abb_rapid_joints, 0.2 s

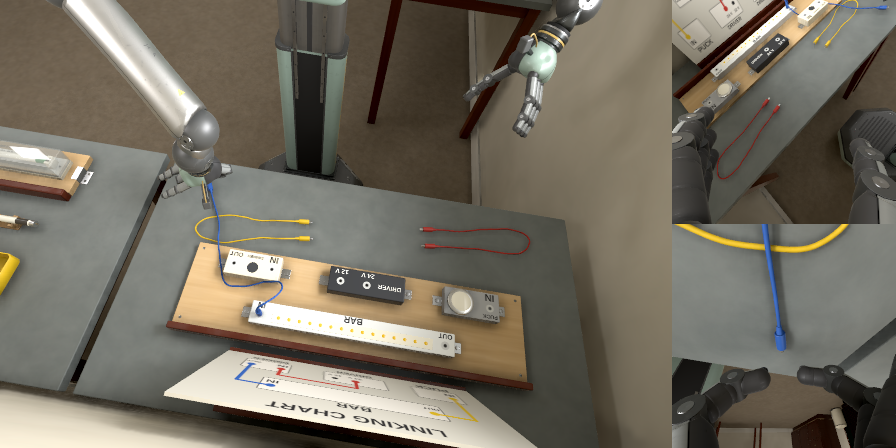R joints 93 11 -131 84 -69 21 -139, 453 -170 914, -33 -24 -91, 48 -87 5, 22, tips 0 -21 129, 23 103 129, 0 19 130, -23 101 131. L joints 51 138 -83 130 -16 31 137, 300 483 1147, 56 -39 -73, -74 -64 -23, 126, tips 0 76 145, 23 -74 147, 0 -74 147, -23 -74 147. Torso joints 862. Base. Camera 937 195 1722, -46 -2 -89, -16 99 6
T_ROB_R: MoveAbsJ [93.5,11.3,-131.5,84.2,-69.2,21.3,-139.0], vmax, fine, tool0;
T_ROB_R: g_MoveTo 22.4;
T_ROB_R: Set_thumb [0.0,-21.1,128.7];
T_ROB_R: Set_index [23.0,102.6,129.2];
T_ROB_R: Set_middle [0.0,19.0,130.3];
T_ROB_R: Set_ring [-23.0,100.7,131.0];
T_ROB_L: MoveAbsJ [50.5,138.0,-83.3,130.4,-16.5,31.2,136.7], vmax, fine, tool0;
T_ROB_L: g_MoveTo 126.1;
T_ROB_L: Set_thumb [0.0,75.7,144.9];
T_ROB_L: Set_index [23.0,-74.1,146.5];
T_ROB_L: Set_middle [0.0,-74.1,146.5];
T_ROB_L: Set_ring [-23.0,-74.1,146.5];
Set_torso [862.2];
Set_base [0.0,0.0,0.0];

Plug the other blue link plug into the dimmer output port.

T_ROB_R: MoveAbsJ [93.3,10.7,-131.7,84.2,-69.6,21.2,-138.9], vmax, fine, tool0;
T_ROB_R: g_MoveTo 22.3;
T_ROB_R: Set_thumb [0.0,-21.7,128.9];
T_ROB_R: Set_index [23.0,102.9,129.3];
T_ROB_R: Set_middle [0.0,18.9,130.3];
T_ROB_R: Set_ring [-23.0,103.1,128.6];
T_ROB_L: MoveAbsJ [50.5,137.9,-83.3,130.3,-16.5,31.2,136.7], vmax, fine, tool0;
Set_base [-0.1,-0.2,0.0];
